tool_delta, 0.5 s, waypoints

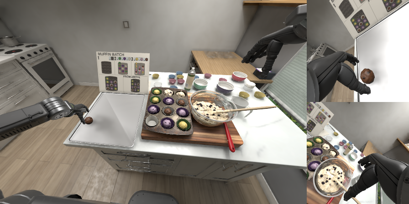R 320 146 311, 0 100 0, 11 0 99, 81, tips 13 -10 103, 18 89 104, 3 90 105, -11 90 102, -24 88 86. L -390 469 360, 0 100 0, 28 0 -96, 72, tips 13 3 104, 20 -81 105, 5 -81 105, -8 -33 55, -18 -33 50. Base. Camera 1439, 0 70 71, 100 0 0

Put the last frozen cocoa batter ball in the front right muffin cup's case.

R500500500500500500500 L502501501500500500499t500500500i501500500m500500500r500500499l500500500 B500500500
